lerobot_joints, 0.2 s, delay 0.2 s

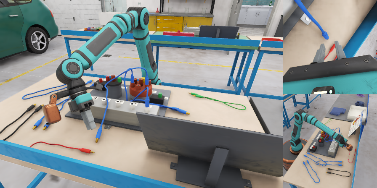R joints 8 19 90 37 61 3, 890 -5 53, 31 48 -82, 36 74 57, 30. Base. Camera 1295 345 485, -81 -29 -50, -34 94 0
{"j1.pos": 8.5, "j2.pos": 18.7, "j3.pos": 90.5, "j4.pos": 36.9, "j5.pos": 60.6, "j6.pos": 2.6, "grip.pos": 28, "forward.pos": 0.0, "left.pos": 0.0, "turn_left.pos": 0.0}

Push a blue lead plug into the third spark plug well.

{"j1.pos": 7.4, "j2.pos": 18.2, "j3.pos": 94.4, "j4.pos": 38.0, "j5.pos": 57.0, "j6.pos": 0.9, "grip.pos": 28, "forward.pos": 0.0, "left.pos": 0.0, "turn_left.pos": 0.0}
